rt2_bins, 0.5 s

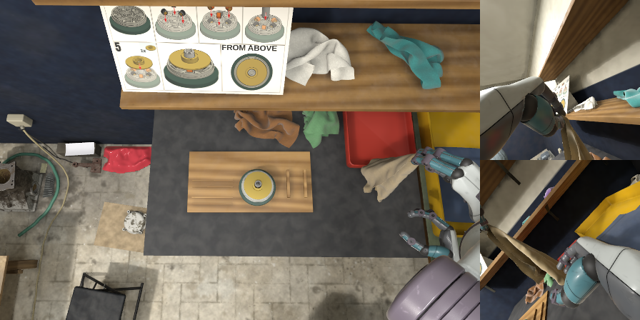R 629 -113 164, 32 93 -16, 95 -32 1, 49, tips 21 23 153, 30 93 154, 5 93 154. L 742 1 442, 48 63 -61, -18 -61 -77, 0, tips 21 -53 151, 30 -69 154, 6 -67 152. Base. Camera 458 383 1209, 25 5 -97, 19 -98 0

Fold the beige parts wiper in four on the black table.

0 128 128 128 128 128 128 150 128 128 128 128 128 128 128 128 128 128 128 128 128 128 128 255 128 128 128 128 128 128 128 128 128 128 128 128
